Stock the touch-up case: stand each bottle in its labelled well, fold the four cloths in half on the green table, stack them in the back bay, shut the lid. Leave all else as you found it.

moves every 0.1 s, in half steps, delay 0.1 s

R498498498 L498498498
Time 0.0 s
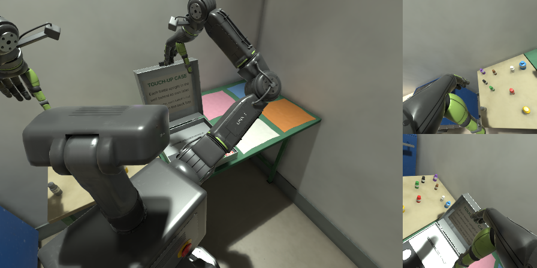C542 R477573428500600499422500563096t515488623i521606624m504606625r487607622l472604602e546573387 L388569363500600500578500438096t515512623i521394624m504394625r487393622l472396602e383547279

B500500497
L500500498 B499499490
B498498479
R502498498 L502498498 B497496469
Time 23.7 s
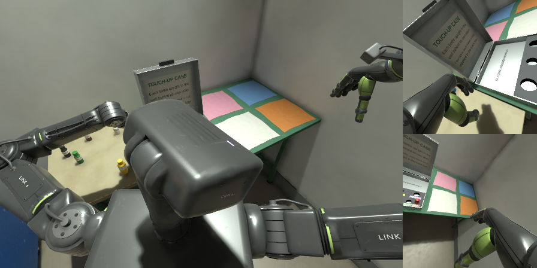C542 R599573364499600500501500600096t515488623i521606624m504606625r487607622l472604602e611574284 L434636399501600502489502401041t515481624i524425625m506425625r490460566l479461559e365601339

L409498495500492500500t500502500i500499500m500499500
L409498493498492500500t500501500
L411500493498494500500t500501500i500499500m500499500
L411498495500494502500
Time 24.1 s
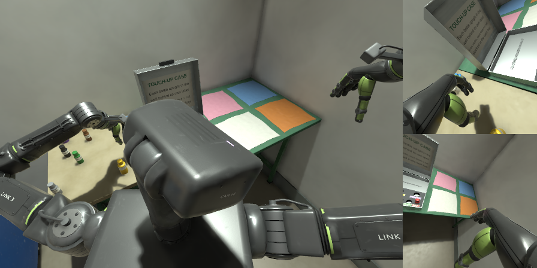C542 R599573363499600500501500600096t515488623i521606624m504606625r487607622l472604602e611574284 L414636397501600501495501400043t515482624i524424625m506424626r490460566l479461559e357605324

L411498495500492502500t500501500i500499500
L411500493500492500500
L411500493500494500500t500502500i500499500m500499500
L411498495498494500500
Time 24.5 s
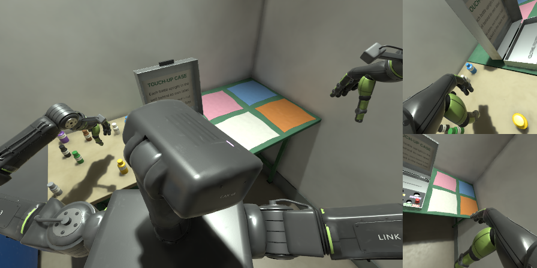C542 R599573363499600500501500600096t515488623i521606624m504606625r487607622l472604602e611574284 L394636396501600501500501400044t515483624i524423625m506423626r490460566l479461559e353607311

L413498495498492500500i500499500
L413500495500492502500
L413500495500494502500i500499500m500499500
L417502494500494500500
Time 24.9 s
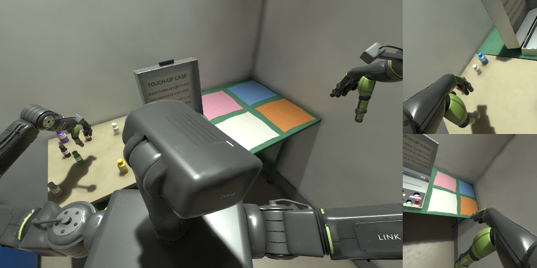C542 R599573363499600500501500600096t515488623i521606624m504606625r487607622l472604602e611574284 L375636395500600501505501400047t514484624i524423625m507423626r490460566l479461559e352608302

L425506496500492500500
L442514498
L460524499
L480534500500498500500
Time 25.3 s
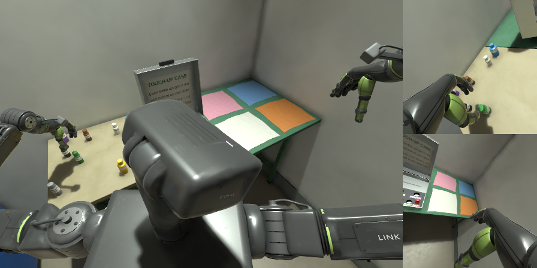C542 R598573363500600500501500600096t515488623i521606624m504606625r487607622l472604602e611574284 L360639394500600501509501400047t514484624i524422625m507422626r490460566l479461559e351608297

L492538501
L498538500
L500530502500500502500
L502518502
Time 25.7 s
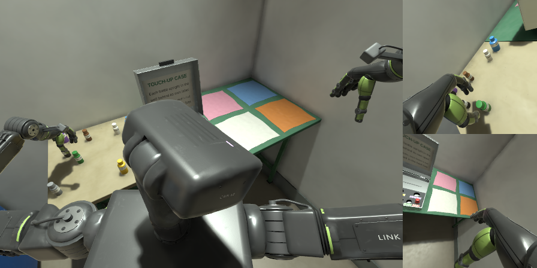C542 R598573363500600500501500600096t515488623i521606624m504606625r487607622l472604602e611574284 L358647394500600501510501400047t514484624i524422625m507422626r490460566l479461559e351608295

hold
hold
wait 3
L502500504
hold
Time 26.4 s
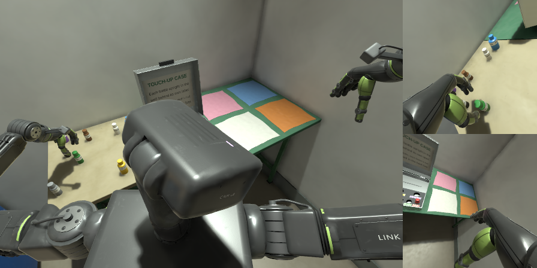C542 R599573363500600500501500600096t515488623i521606624m504606625r487607622l472604602e611574284 L358648394499600501510501400047t514484624i524422625m507422626r490460566l479461559e351608295

hold
hold
L500508500m500501500
L498518500t501499500
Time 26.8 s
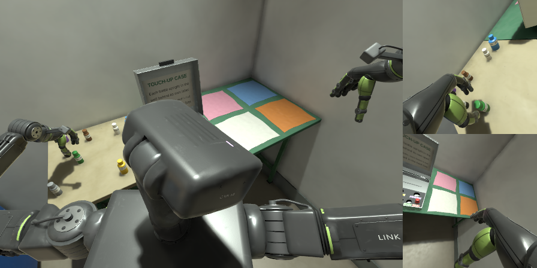C542 R599573363500600500501500600096t515488623i521606624m504606625r487607622l472604602e611574284 L358648394499600501510501400047t514484624i524422625m507422626r490460566l479461559e351608295

L496524498t501494500i499502500m500503499r500500499l500500499
L498524498t500498500i500502500m500502500r499500500l500500501
L500522500t500495499i500503500m500503499l500500499
L500520502t499500500m500501500r500500501l500500501
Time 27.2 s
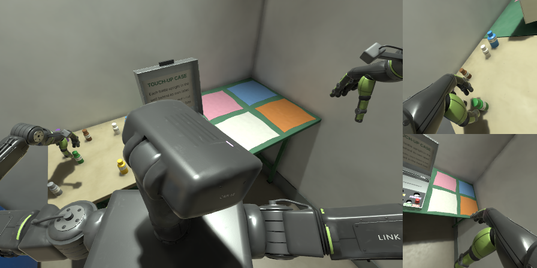C542 R598573363500600500501500600096t515488623i521606624m504606625r487607622l472604602e611574284 L358653394500600501510501400042t515481624i524423625m507424625r490460565l479461559e351608294

L498518500t500496500m500502500r500499500l500500499
L500516500t500502500i500499500m500499500l500500501
Lt500501500i500501500m500500501
L500502502
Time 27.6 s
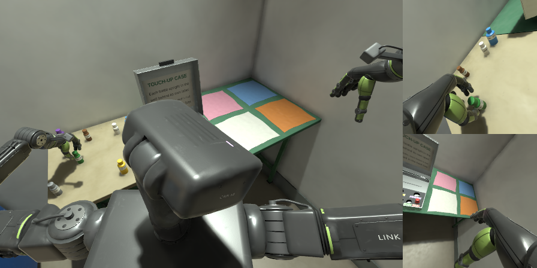C542 R599573363500600500501500600096t515488623i521606624m504606625r487607622l472604602e611574284 L357657393500600501510501400038t515479624i524425625m506426625r490460566l479461559e351609294

Li500501500m500501500
Lt500496500i500504500m500506499
Li500504500
Li500505500m500505500
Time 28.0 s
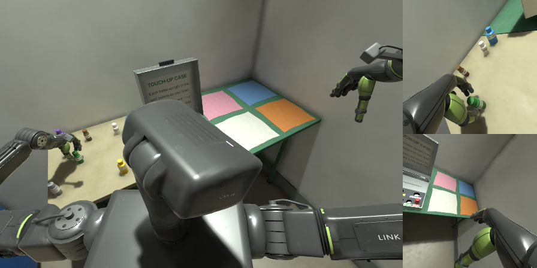C542 R599573363500600500501500600096t515488623i521606624m504606625r487607622l472604602e611574284 L357658394500600501510501400036t515479624i524427625m506428625r490459566l478461560e351609294

Lt500497500i500504500m500504500
Lt500497500i500504500m500504500
Lt500497500i500504500m500505500
Lt500497500i500504500m500504500
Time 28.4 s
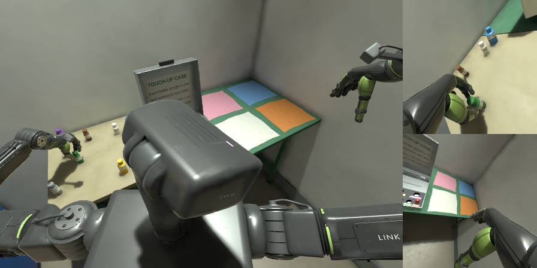C542 R599573363500600500501500600096t515488623i521606624m504606625r487607622l472604602e611574284 L357658394500600501510501400027t515475624i524433625m506434625r490459566l478461560e351609294

Lt500497500i500504500m500504500
Lt500496500i500504500m500505500
Lt500496500i500505500
Lt500496500i500505500m500505500
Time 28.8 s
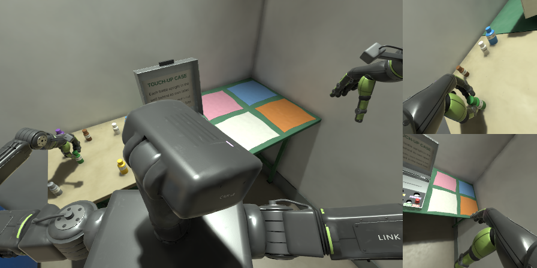C542 R599573363500600500501500600096t515488623i521606624m504606625r487607622l472604602e611574284 L357658394500600501510501400018t515471624i524437625m506439625r490459566l478461560e351609294

Lt500501500i500505500m500505500
Li500499500m500505500
Lt500496499i499502499m500501499l501500499
Lt501487497i499504498m500502498r500500498l501500498
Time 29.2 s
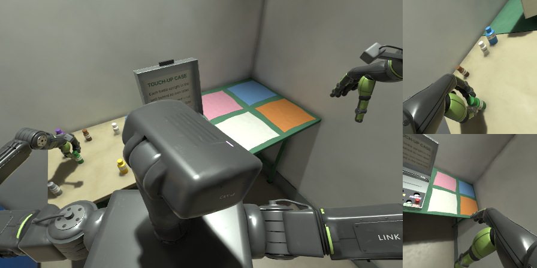C542 R599573363500600500501500600096t515488623i521606624m504606625r487607622l472604602e611574284 L357658394500600501510501400016t515473625i524440626m507444626r490459566l478461560e351609294

Lt501484496i499507498m499503498r500500497l501500497
Lm499504498
Lt501488497m499505498r500500497l501500497
Lt502489497r500500497
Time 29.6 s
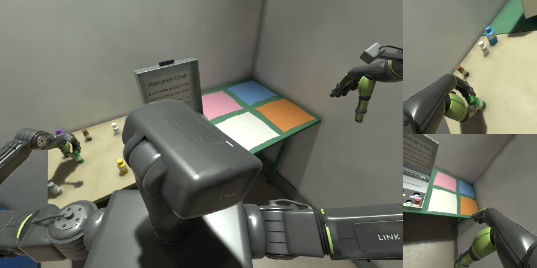C542 R599573363500600500501500600096t515488623i521606624m504606625r487607622l472604602e611574284 L357658394500600501510501400013t514469624i524440625m506442625r490459563l479461557e351609294

Li498508498l501500498
Lt502488497r500500497l500500498
Li498508497l500500498
Lm500505498r500499497l500500498
L500492500t502487496i498509497l500499498
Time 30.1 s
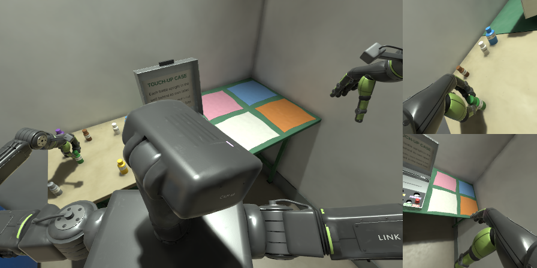C542 R599573363500600500501500600096t515488623i521606624m504606625r487607622l472604602e611574284 L357658394500600501510501400013t514469624i524440626m506443625r490460559l479461554e351609294

L500478500t502486496r500499498
L500464502r500499498
L500452502l500499499
L502444500t502486496r500499499
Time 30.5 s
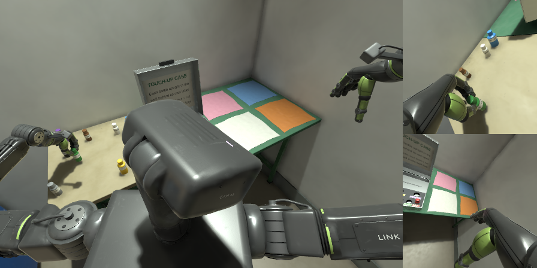C542 R598573363500600500501500600096t515488623i521606624m504606625r487607622l472604602e611574284 L357652394499600501510501400012t515469624i524440626m506443625r490458557l479460552e351608294

L502442500i498510496m500505497r499499499l500499499
L504444502t502485495
L510446501
L524452502498502500500t502484495r500499500
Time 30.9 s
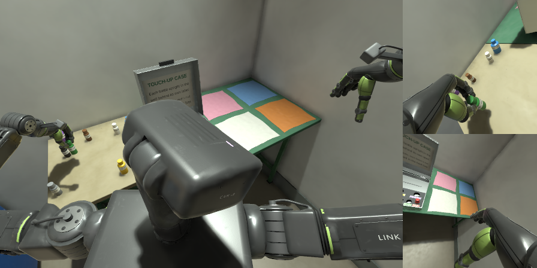C542 R598573363500600500501500600096t515488623i521606624m504606625r487607622l472604602e611574284 L358640394499600501510501400012t515469624i523440625m506443624r490458556l478459551e351608296

L544462503500504500500
L565476505500506500500
L579490504500506500500
L587496505500506498500
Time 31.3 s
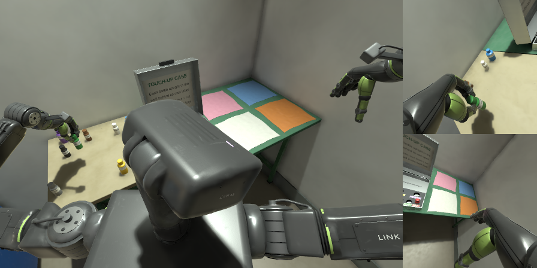C542 R598573363500600500501500600096t515488623i521606624m504606625r487607622l472604602e611574284 L369633394499600501507501400012t514469624i523440625m506443624r490457556l478459551e352608300

L589500505500506498500
L589500505502508500500
L589498505502508500500
L589498505500508498500
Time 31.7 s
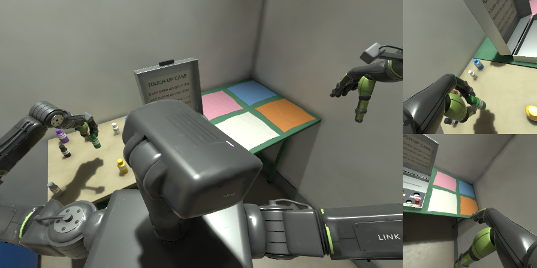C542 R599573363500600500501500600096t515488623i521606624m504606625r487607622l472604602e611574284 L389633395500600502501502400012t514469624i523440625m506443624r490457556l478459551e352608306

L589500505500506498500e512492547
L589500503500506500500e512490551
L589498503502508500500e519492559
L589500503500508498500e521494561
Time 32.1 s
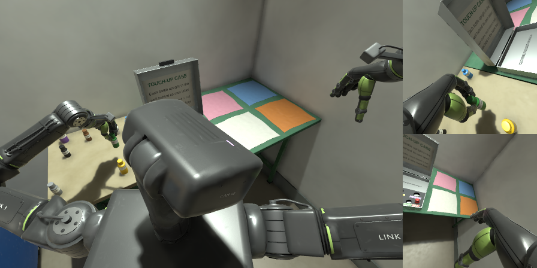C542 R599573363500600500501500600096t515488623i521606624m504606625r487607622l472604602e611573284 L408633396500600502496502400012t514469624i523440625m506443624r490457556l478459551e354606317

L589498505500506498500
L587500505502506500500
L589498505502508500500
L589498503500508500500
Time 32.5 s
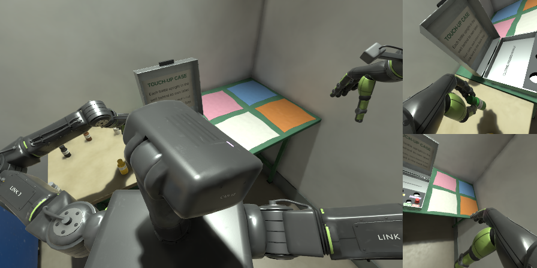C542 R599573364500600500501500600096t515488623i521606624m504606625r487607622l472604602e610574284 L428633396501600503491503400012t514469624i523440625m506443624r490457556l478459551e360605331

L587498503500506500500
L587500503502506498500
L587500503502508498500e553486560
L587498503502508500500
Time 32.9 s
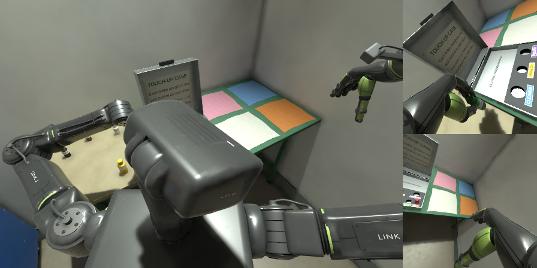C542 R599573364500600499501501600096t515488623i521606624m504606625r487607622l472604602e610574284 L448633397502600503486504401012t514469624i523440625m506443624r490457556l478459551e371604347

L589498503502508500500
L589500503500506498500i498511496m500505498
L586498501500506498500
L584498502502508498500
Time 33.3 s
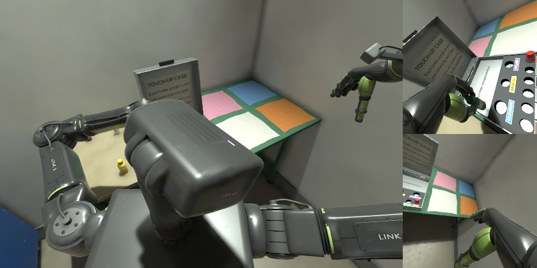C542 R599573364499600499501501600096t515488623i521606624m504606625r487607622l472604602e611574284 L468633398502600503480504402012t514469624i523440625m506443625r490457556l478459551e385601360

L585498504502508500500
L587498503502506500500e577484534
L586498501502506498500
L586498501502508498500
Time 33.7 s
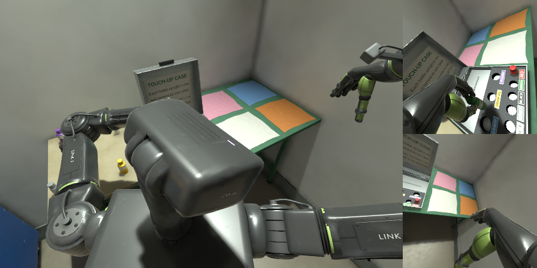C542 R599573364500600499501501600096t515488623i521606624m504606625r487607622l472604602e610573284 L487633399502600505475505403012t514469624i523440625m506443625r490457556l478459551e402599369

L586500501502508498500
L584498502502506498500
L580498502502506500500
L568506501502506500500
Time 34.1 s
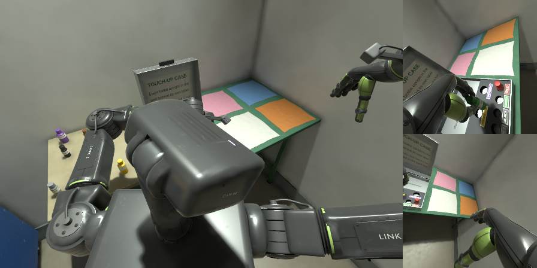C542 R599573364500600499501501600096t515488623i521606624m504606625r487607622l472604602e610573284 L507633399503600505470506405012t514469624i523440625m506443625r490457556l478459551e419598373

L550518500
L528528500500502498500e526508502
L512536499
L502536500
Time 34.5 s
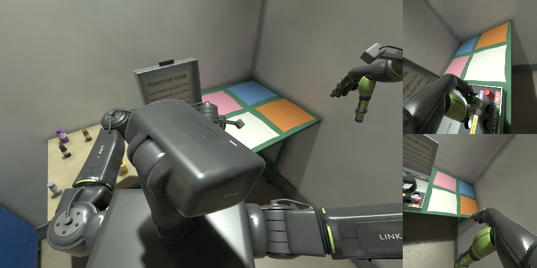C542 R599573364499600499501501600096t515488623i521606624m504606625r487607622l472604602e610573284 L517638400503600505468506406012t514469624i523440625m506443625r490457556l478459551e430599374

L500534498
L498524498
hold
hold
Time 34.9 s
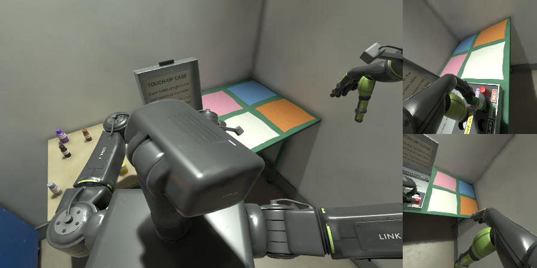C542 R599573364499600499501501600096t515488623i521606624m504606625r487607622l472604602e610573284 L517645400503600505467506406012t514469624i523440625m506443625r490457556l478459551e430603374

hold
hold
hold
L496496498
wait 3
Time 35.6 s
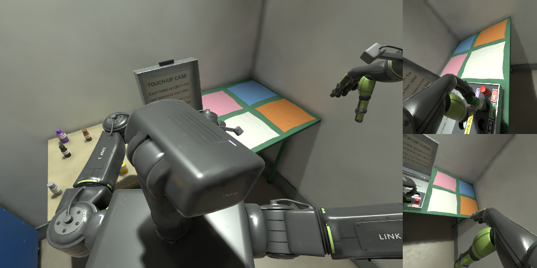C542 R599573364499600499501501600096t515488623i521606624m504606625r487607622l472604602e610573284 L517645400504600505467506406012t514469624i523440625m506443625r490457556l478459551e430603374

L498504496
L498510496
L496512496
L496510496
L498508496
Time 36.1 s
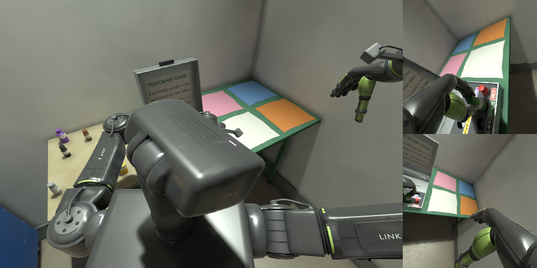C542 R599573364499600499501501600096t515488623i521606624m504606625r487607622l472604602e610573284 L517647399503600505467506406012t514469624i523440625m506443625r490457556l478459551e429605375

L498508498
L498506498
L498506500i498512496
L498508500
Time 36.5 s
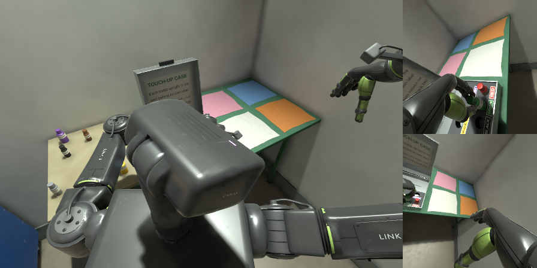C542 R599573364499600499501501600096t515488623i521606624m504606625r487607622l472604602e610573284 L516649399503600505467506406012t514469624i523440625m506443625r490457556l478459551e429606375

L498506498
L498502498
hold
hold
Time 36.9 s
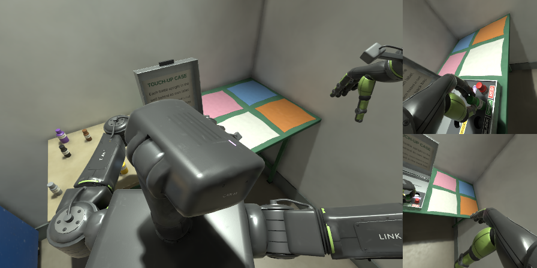C542 R599573364499600499501501600096t515488623i521606624m504606625r487607622l472604602e610573284 L516650399503600505467506406012t514469624i523440625m506443625r490457556l478459551e429607375

hold
L500504498
L500512500
L500516500
L498514498
